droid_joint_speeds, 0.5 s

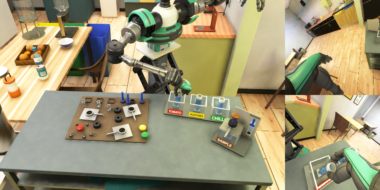R joints 79 70 -85 98 121 -68 -55, 419 -252 135, -20 3 -98, 24 97 -1, 23, tips 14 26 124, 24 64 125, 6 64 125, -10 43 56, -22 42 51. L joints 109 86 -60 108 92 -100 22, 381 399 464, 0 0 -100, -100 0 0, 96, tips 15 12 123, 21 -106 124, 4 -106 125, -13 -107 122, -28 -104 102. Torso joints 337. Base. Camera 1083 -1080 985, -59 49 -64, 65 76 -1

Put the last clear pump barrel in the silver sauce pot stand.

[-0.04, 0.12, 0.00, 0.19, -0.10, 0.19, -0.04, 0.91, 0.000, 0.000, 0.000, 0.000, 0.000, 0.000, 0.000, 0.000, 0.000, 0.000, 0.000, 0.000, 0.000, 0.000, 0.000, 0.00, 0.00, 0.00, 0.00, 0.00, 0.00, 0.00, 0.00, 0.000, 0.000, 0.000, 0.000, 0.000, 0.000, 0.000, 0.000, 0.000, 0.000, 0.000, 0.000, 0.000, 0.000, 0.000, 0.000, 0.000, 0.000, 0.000]
